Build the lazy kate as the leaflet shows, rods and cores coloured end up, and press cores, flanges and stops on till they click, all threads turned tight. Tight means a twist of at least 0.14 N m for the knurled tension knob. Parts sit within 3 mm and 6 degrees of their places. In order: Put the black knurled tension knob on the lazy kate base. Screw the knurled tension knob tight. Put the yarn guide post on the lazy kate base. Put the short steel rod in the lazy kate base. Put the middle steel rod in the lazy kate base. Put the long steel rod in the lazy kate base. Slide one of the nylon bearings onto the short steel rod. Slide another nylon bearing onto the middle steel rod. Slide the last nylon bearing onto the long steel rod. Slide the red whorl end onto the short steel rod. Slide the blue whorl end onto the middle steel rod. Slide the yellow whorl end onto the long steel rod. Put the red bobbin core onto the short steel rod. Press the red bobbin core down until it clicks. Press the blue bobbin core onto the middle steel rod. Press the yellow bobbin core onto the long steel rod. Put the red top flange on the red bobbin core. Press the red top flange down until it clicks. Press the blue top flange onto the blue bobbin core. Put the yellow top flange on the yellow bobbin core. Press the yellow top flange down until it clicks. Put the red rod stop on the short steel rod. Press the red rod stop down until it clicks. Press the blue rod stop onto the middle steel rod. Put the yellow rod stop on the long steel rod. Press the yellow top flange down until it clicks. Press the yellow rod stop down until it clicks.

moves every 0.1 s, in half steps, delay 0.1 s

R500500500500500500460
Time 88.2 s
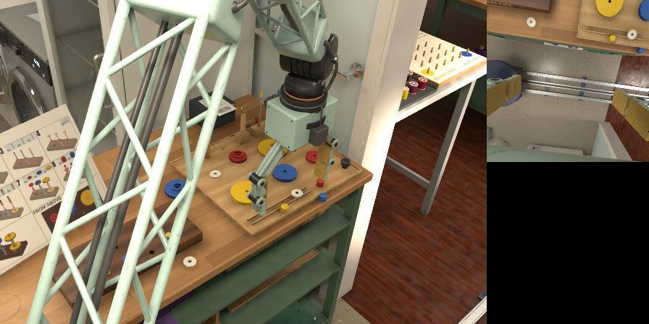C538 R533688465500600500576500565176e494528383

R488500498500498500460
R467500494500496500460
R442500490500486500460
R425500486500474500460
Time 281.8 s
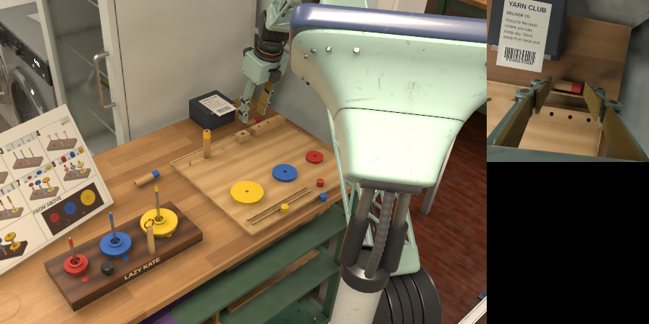C538 R517741626486598515574500567069e548590520

R496516503
hold
R500500500
R500500500500500500460
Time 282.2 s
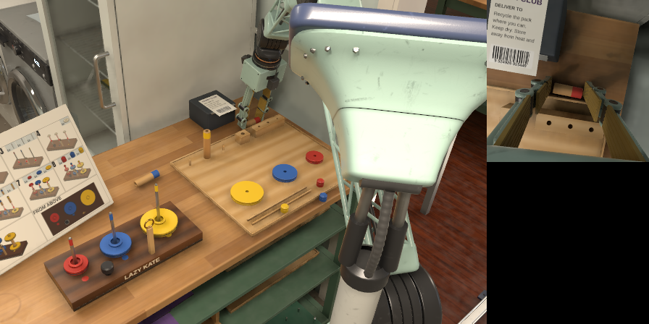C538 R516744627486598515574500567069e548591521

R500500500500500500460
R500500500500500500460
R500500500500500500460
R500500500500500500490
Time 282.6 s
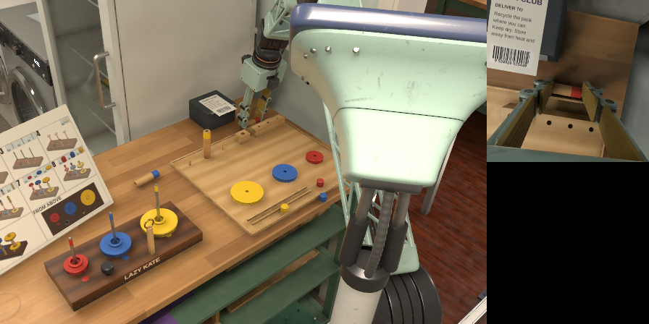C538 R516745627486598515574500567059e548591521

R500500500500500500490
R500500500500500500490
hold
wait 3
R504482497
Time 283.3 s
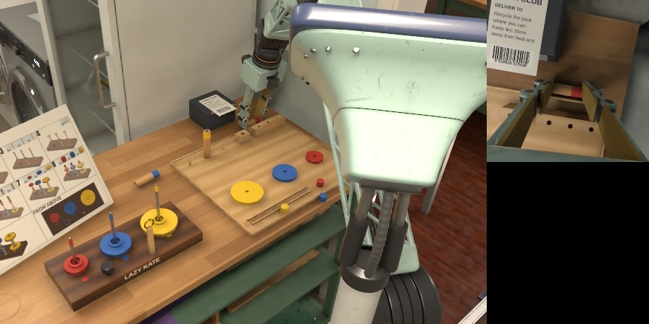C538 R516745627486598515574500567059e548592521

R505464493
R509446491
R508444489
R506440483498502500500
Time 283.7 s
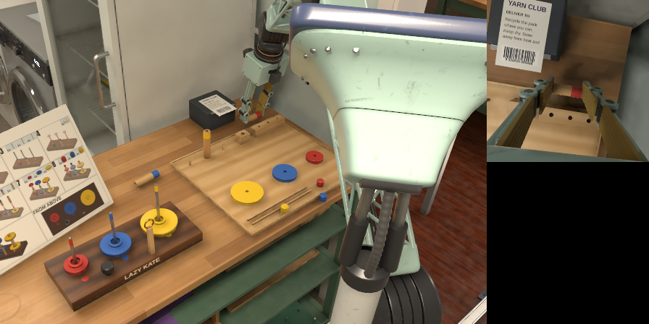C538 R518736625486598516574500567060e549586516

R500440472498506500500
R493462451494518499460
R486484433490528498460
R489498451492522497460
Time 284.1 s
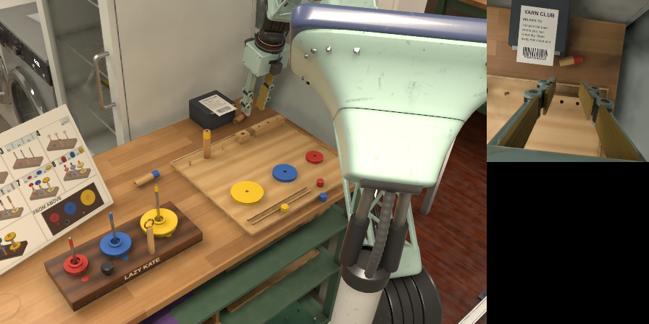C538 R516727614488598514583502556032e549578508

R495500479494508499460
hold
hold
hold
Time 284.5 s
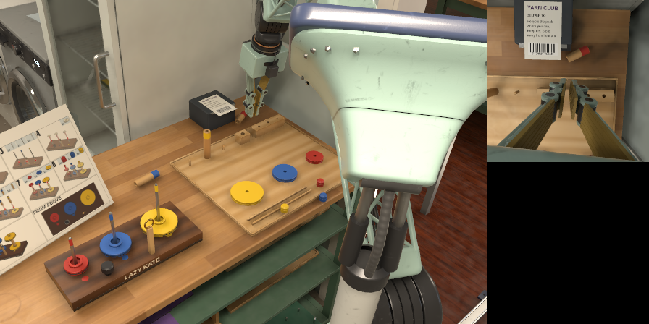C538 R516727613489599513583503555000e548577507

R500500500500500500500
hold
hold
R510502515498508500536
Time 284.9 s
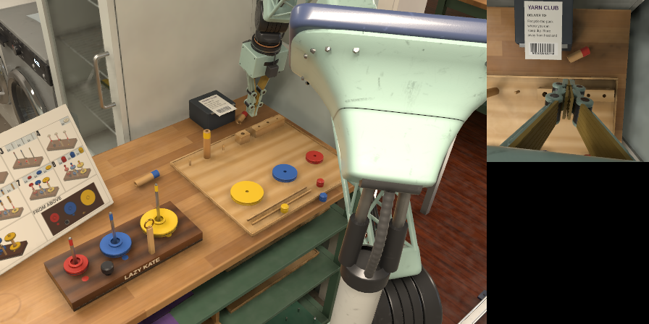C538 R516727613489599513583503555000e548577507

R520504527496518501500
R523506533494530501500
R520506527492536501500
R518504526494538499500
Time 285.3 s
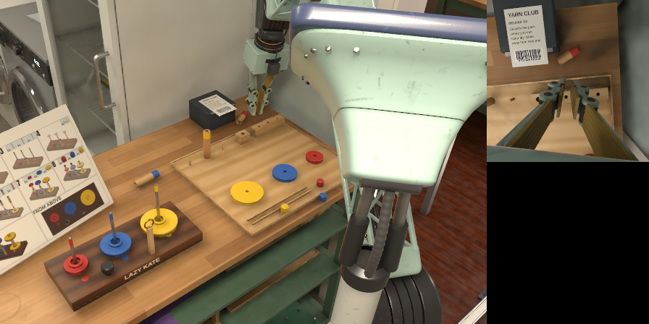C538 R520728619490599510592505539027e549581512

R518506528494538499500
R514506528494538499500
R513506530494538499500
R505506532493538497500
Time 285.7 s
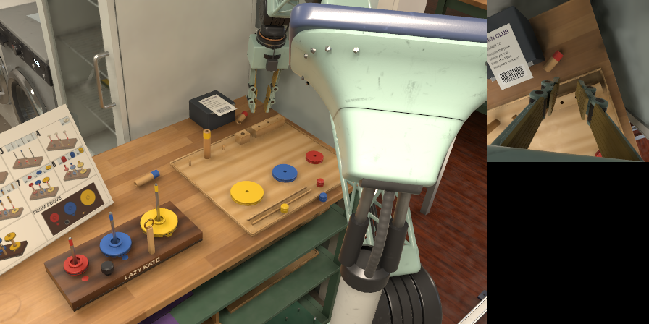C538 R523729624493599507599506512036e550587517

R496508531493538497500
R486506528495538497500
R481506525496538499500
R477504522496536499500
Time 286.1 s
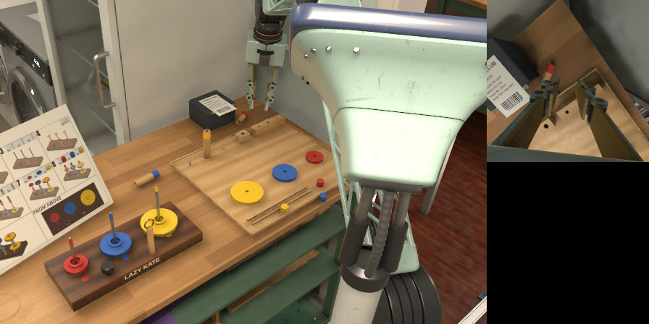C538 R521730630496600504599504484036e547594523

R475506520495538497500
R470506519497538496500
R471506521497536496500
R473504520498528498500
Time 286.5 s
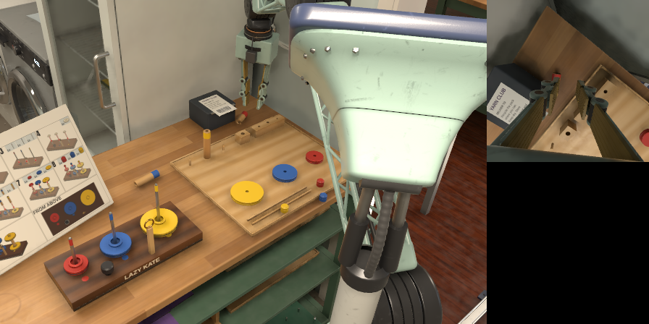C538 R516731634499600501591501458036e542601527

R473504520498520498500
R481504511500512500500
R491502505500504500500
hold
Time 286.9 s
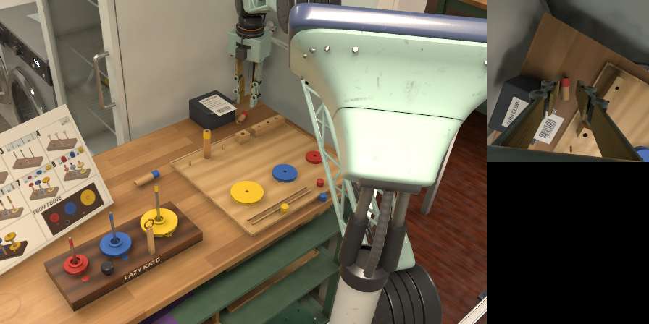C538 R512731637500600500586500449036e539606530

hold
hold
hold
R502500500
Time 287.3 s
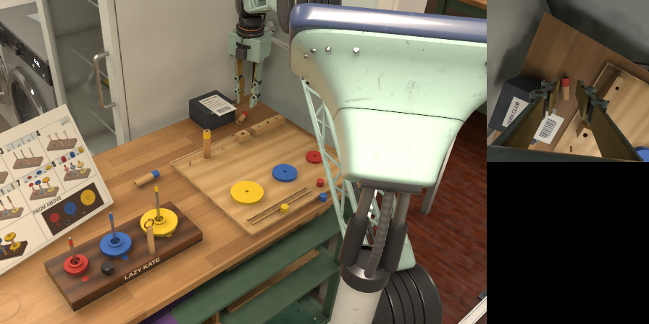C538 R512731637500600500586500449036e539606530

hold
hold
hold
R494512503500486500493
R491526505500474500500
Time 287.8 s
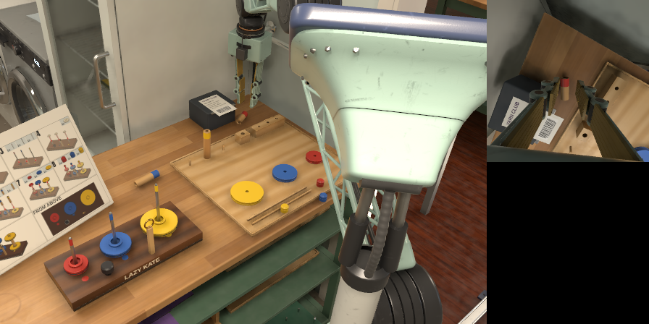C538 R512731637500600500587500450036e539606530

R491546507500476500500
R495554505500486500500
R498554502
R498546500
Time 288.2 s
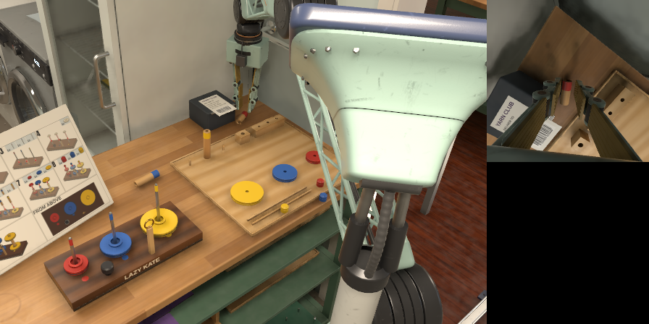C538 R510741638500600499593499463029e538612533

R500522500
hold
hold
R500500500502500500471
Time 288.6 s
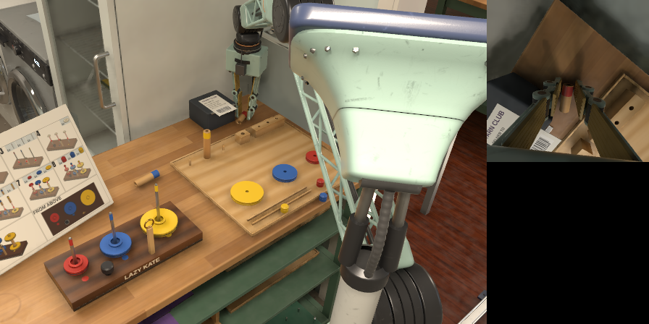C538 R510745638500600500593500463029e538613534

hold
hold
hold
hold
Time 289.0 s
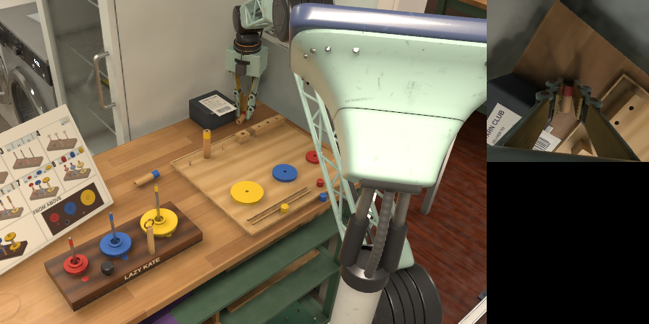C538 R510745638500600500593500463020e538613534

hold
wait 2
R509486495
R519470491
R526454486
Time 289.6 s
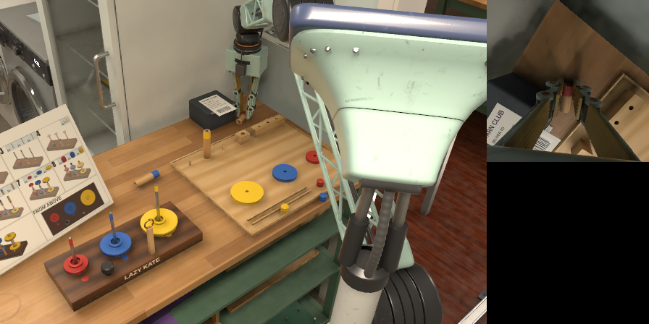C538 R511744638500600500593500463020e539610532

R526448486
R519432489498498500500
R509414491
R500414476498494498500
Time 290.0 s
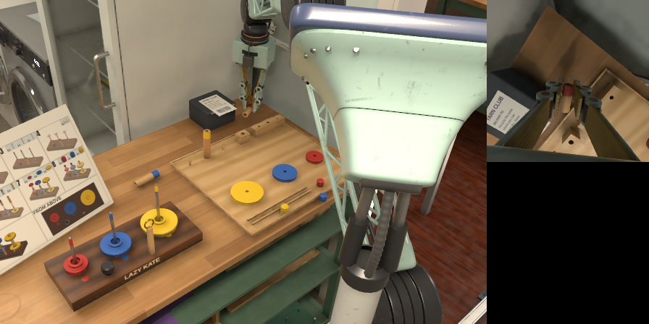C538 R516731635499600501593501464020e542601527

R493428453498490498500
R487458425498486498500
R484488403498486498500
R483514395498486500500
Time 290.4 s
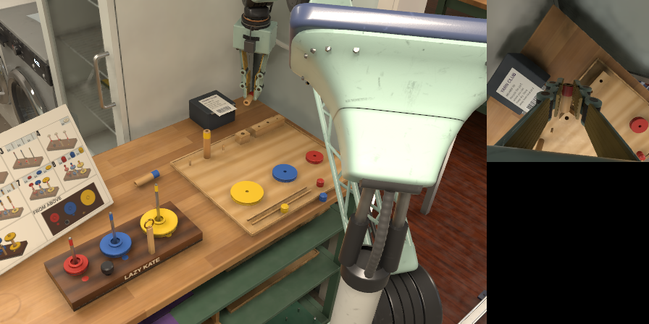C538 R514719621500600501596500472020e542587516

R485524395498486500500
R485532397496486501500
R485536397496486499500
R485538399496486499500
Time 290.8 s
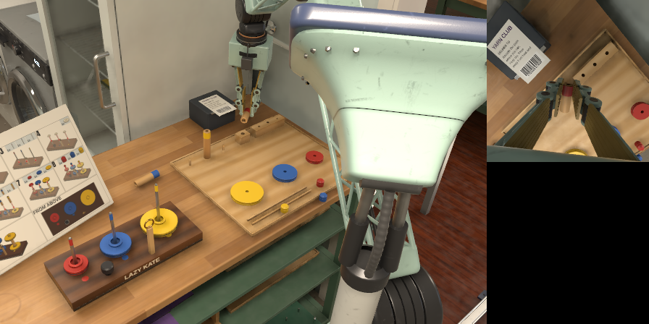C538 R511724602500600502598501480020e540576504

R483540401496486499500
R485546409496488501500
R488550421496490501500
R492546447496494501500
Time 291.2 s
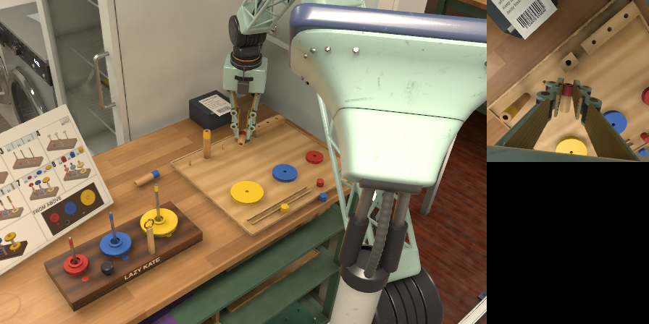C538 R508733583500600502599500490020e537571497

R496536470
R499520490
hold
hold
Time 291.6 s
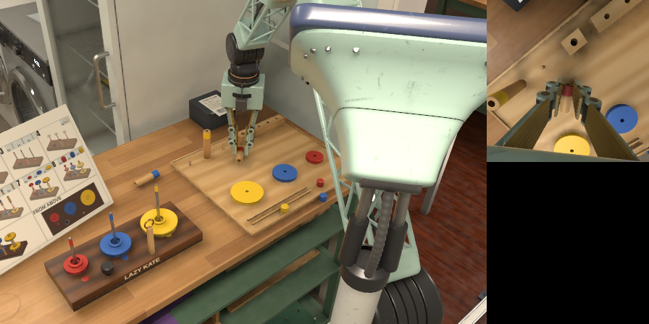C538 R507740577500600501600500492020e536572498

hold
R500508500
R500516500
R500520500
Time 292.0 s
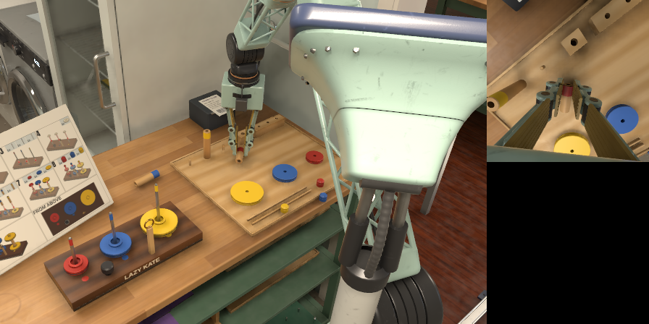C538 R507741577500600500600500492020e536573499

R500514500500498500500
R500508500
hold
hold
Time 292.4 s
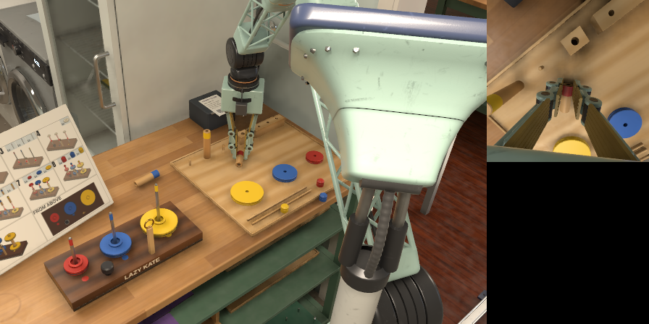C538 R507743577500600500600500492020e536574500

R500500500500500500516
hold
hold
hold
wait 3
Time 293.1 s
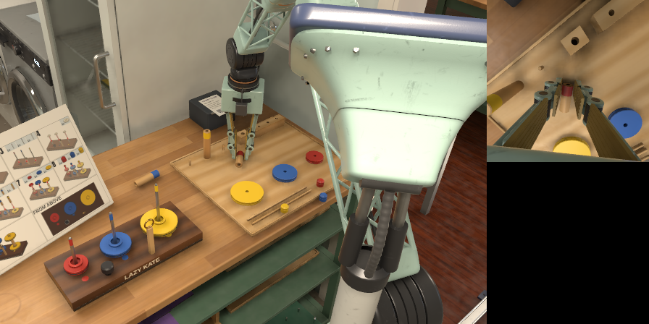C538 R507743577500600500600500492036e536574500

hold
hold
hold
R500484500
R500466500
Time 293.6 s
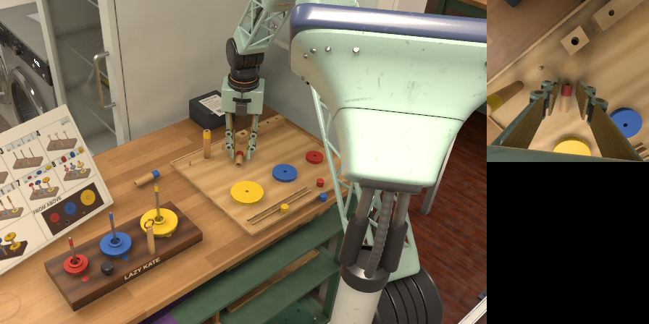C538 R507743577500600500600500492036e536573499

R500452500
R500454502498500500500
R501466506486500500500
R501478510472500502500
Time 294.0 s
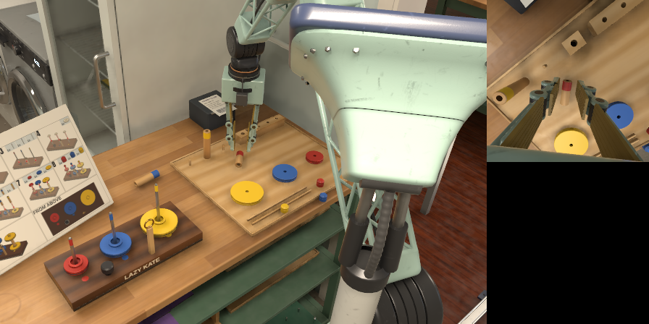C538 R507733577500600498600500492036e537570497

R500490512464500503500
R499494510462500504500
R499496510462500504500
R502498512460500504500
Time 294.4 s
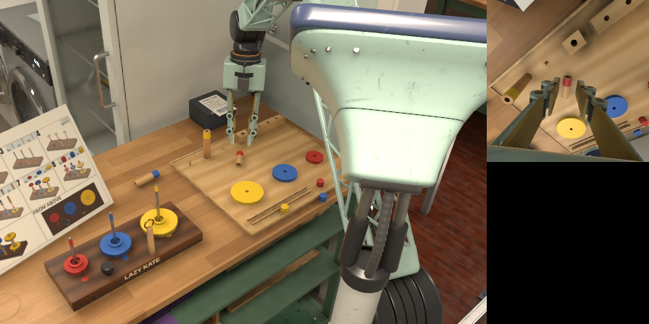C538 R507731580498596474600500492036e538582510

R502498512460500504500
R500500514462500504500
R502498514464500503500
R502498512468500503500
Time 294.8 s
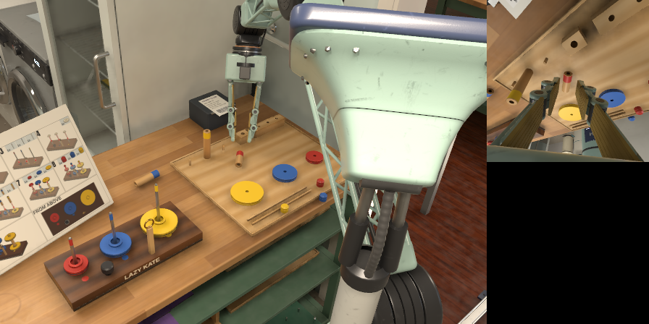C538 R507730583496587450600500492036e538599525

R501500508480500501500
hold
hold
hold
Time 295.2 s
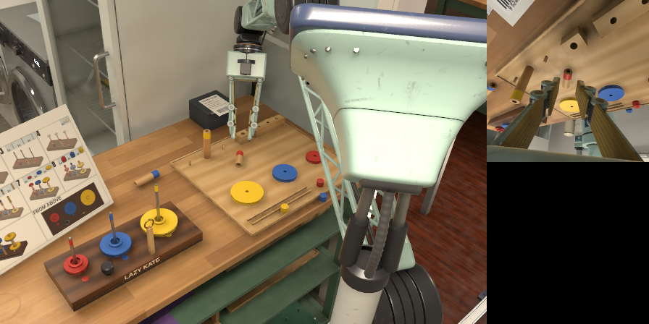C538 R508730583496582443600500493036e538606530

hold
hold
R499514492500498500500
R495530481
R495548468
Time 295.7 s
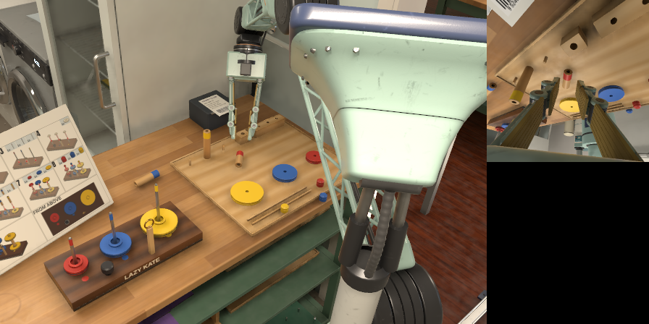C538 R508731582496582443600500493036e538607530

R497552464
R498544470
R497530478
R499514490
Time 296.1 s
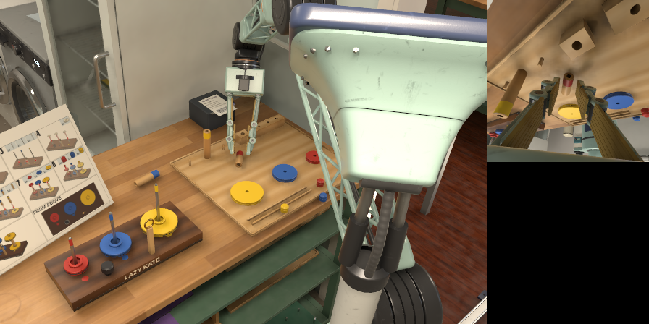C538 R507741576496582443600500493036e536607529

R499504496
hold
R500498500500500500464
R500500500
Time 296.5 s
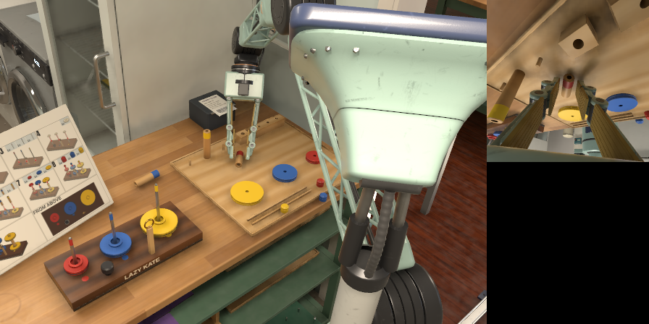C538 R507742575496582443600500493036e536606529

hold
hold
hold
hold
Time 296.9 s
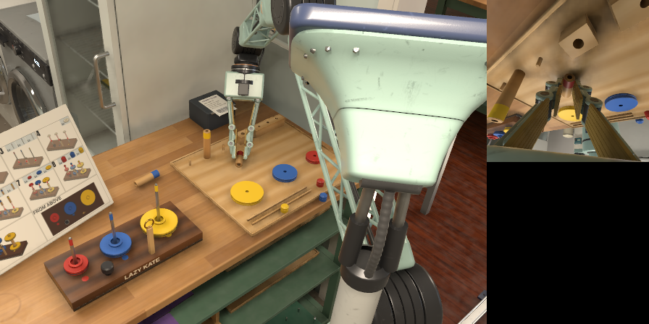C538 R507742575496582443600500493020e536606529

hold
hold
R500478500
R495452497
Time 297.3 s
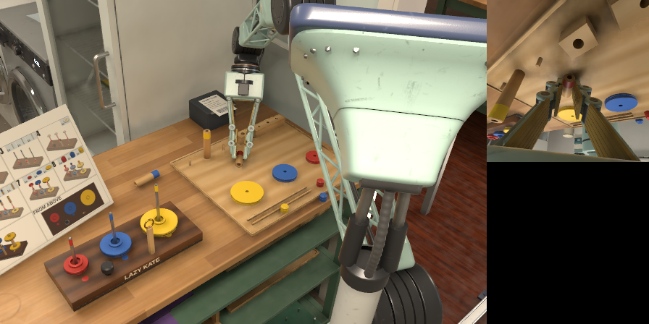C538 R507741575496582443600500493020e536606529

R486420486504500499500
R470408472510500497500
R453408456515500494500
R439422444521502493500
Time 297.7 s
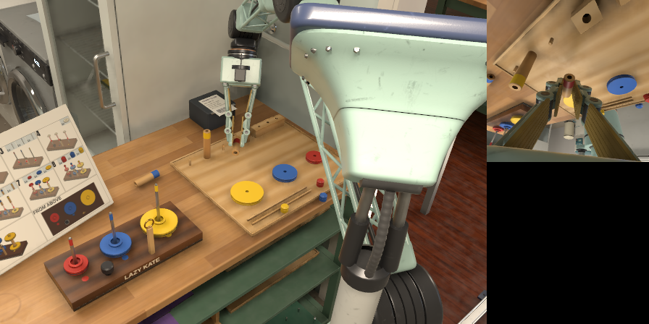C538 R501724570498586449600498493020e535591517

R428438434527502490500
R423448429533502489500
R418462425535504489500
R416468423535504491500
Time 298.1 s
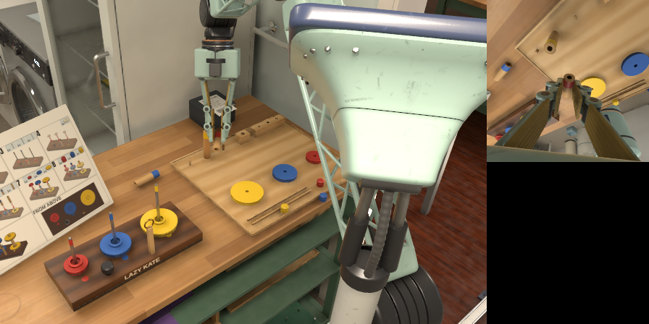C538 R486713556504595468599492490020e527571492

R416474421533504493500
R416476421533504493500
R420478421533504493500
R422478421531504493500
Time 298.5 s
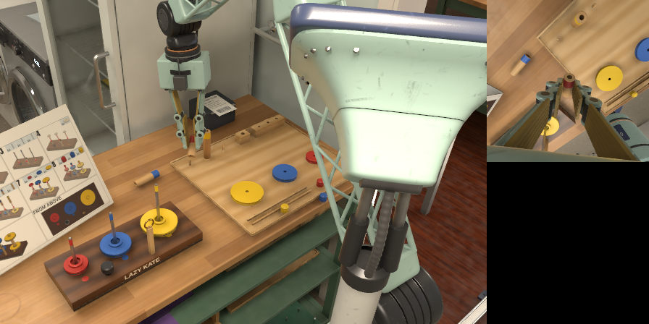C538 R468709539510599493598489484020e520558468

R426478422532504495500
R428480422532504495500
R432480421530504496500
R436480421529504494500
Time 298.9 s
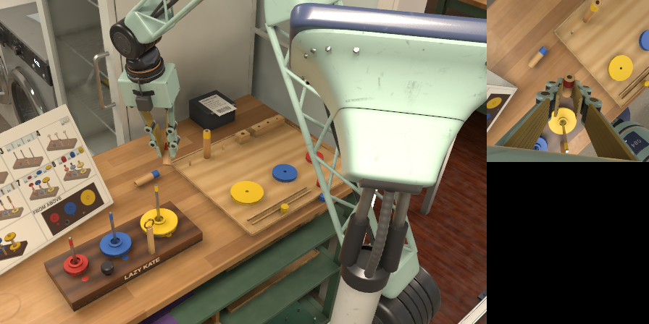C538 R453704523514598516597489479020e514552448

R440480422527504494500
R440482420528504496500
R443482417528504496500
R445482415528504496500
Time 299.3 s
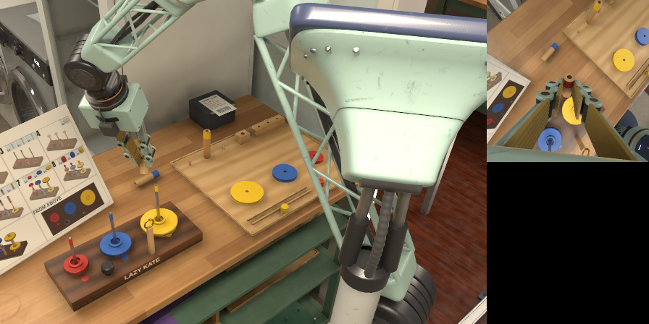C538 R441700507519592536596490474020e507550433

R447482415528504496500
R449482415529504494500
R449480413531504493500
R446482407532504495500
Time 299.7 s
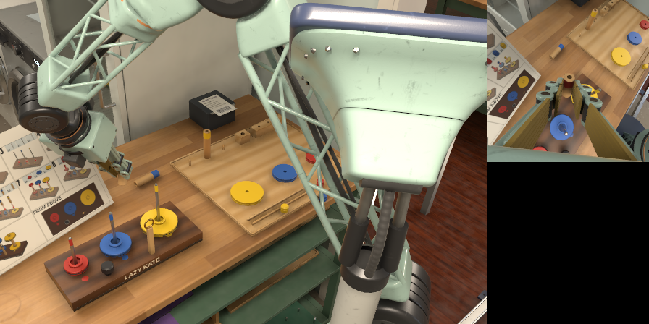C538 R430696489523581554595493470020e498551419

R446484405532504495500
R445488403532502495500
R445496401531502493500
R447510403527504494500
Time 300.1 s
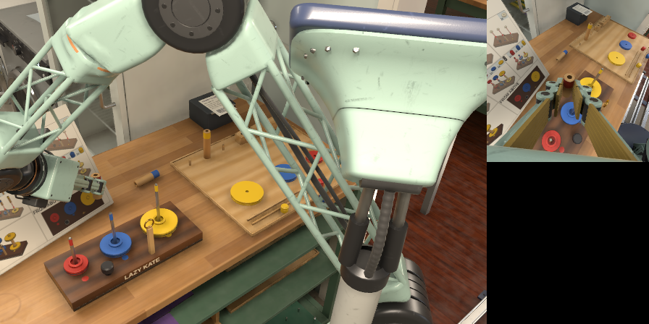C538 R419693469525566571595498468020e485558403

R448528407520504497500
R460542431512502498500
R478546461506500499500
R492538487
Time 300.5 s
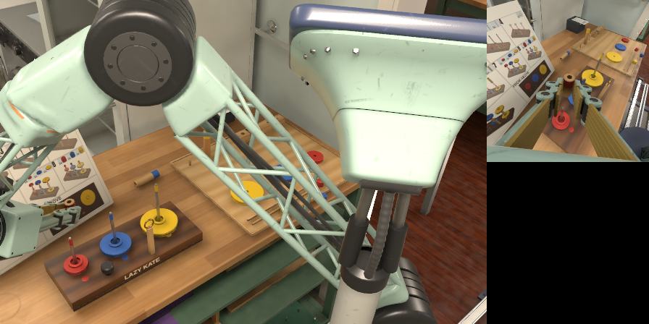C538 R411700454528557578594501466020e471568392

hold
hold
R502500502
hold
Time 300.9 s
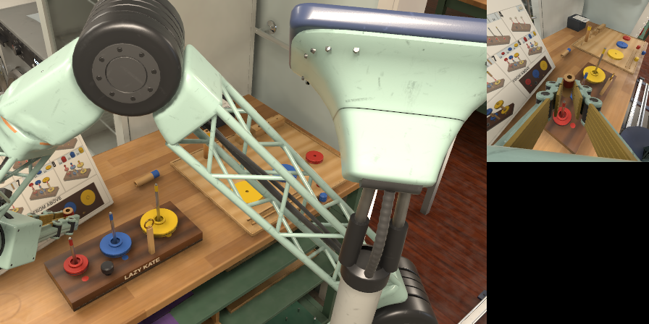C538 R411702453527558577594500466020e470569392

hold
R498502498
R497506494
R494508489
R494508487
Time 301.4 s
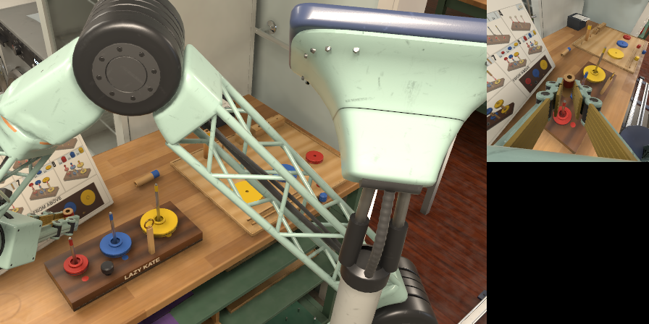C538 R410703453527558577594500466020e469570392

R494506489
R495508493
R497510496
R500514498
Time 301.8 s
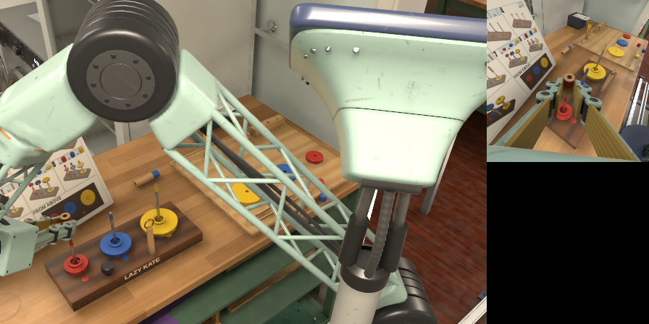C538 R409705451527558577594500466020e468571391

R502514500
R500514500
R500510500
hold
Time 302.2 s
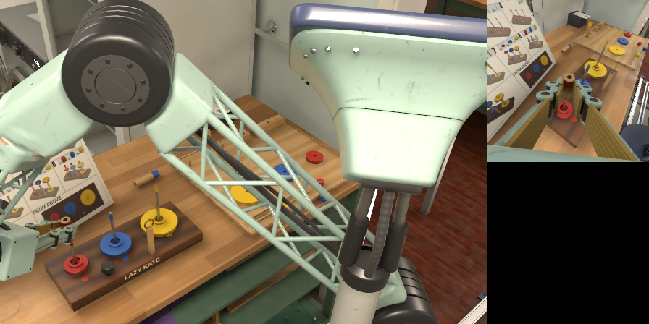C538 R409707450527557577594500466020e466572390

hold
R500498500500500500500
R500502500
R500516500
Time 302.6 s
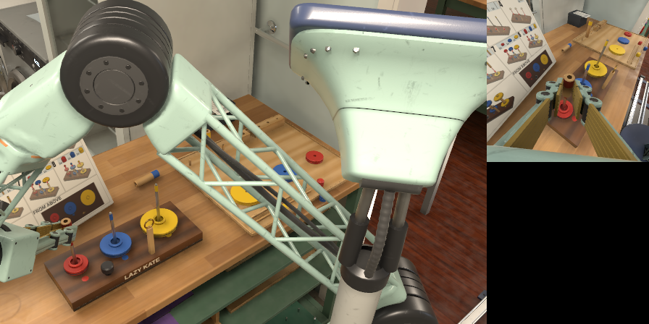C538 R409708450527558577594500466020e466572390

R500534500
R500556502
R500568500
R500564500
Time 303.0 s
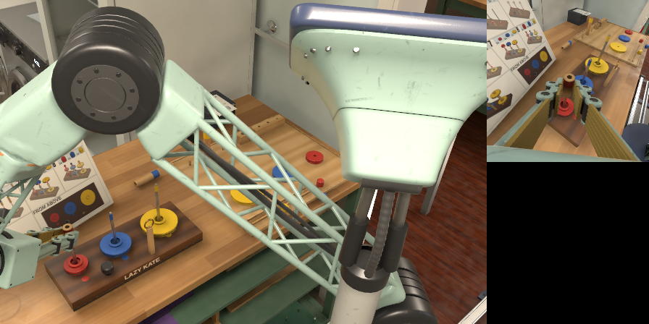C538 R409716451528557577594500466020e460578390

R500550500
R500534500
R502522500498500500500
R502512500
